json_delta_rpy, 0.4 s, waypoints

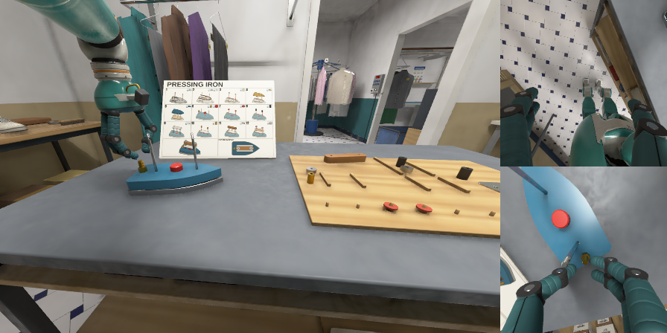R 612 -206 93, 0 -4 -100, -26 96 -4, 21, tips 0 -19 145, 12 18 146, -12 18 147. L 338 155 307, 0 0 -100, 0 -100 0, 126, tips 0 75 145, 12 -74 147, -12 -74 147. Base. Head -52 23. Camera 165 -73 211, 57 -72 -39, -78 -62 0

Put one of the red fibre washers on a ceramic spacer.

{"right": {"position": {"x": 0.0, "y": 0.1, "z": -0.3}, "grip": 0.86, "thumb": {"thumb_x": 0.0, "thumb_y": -50.6, "thumb_z": 2.8}, "index": {"index_x": 0.0, "index_y": 47.4, "index_z": 2.6}, "middle": {"middle_x": 0.0, "middle_y": 50.4, "middle_z": 1.6}}, "base": {"forward": -0.1, "left": 0.1, "turn_left": 0.0}, "head": {"pan": 0.1, "tilt": 0.0}}
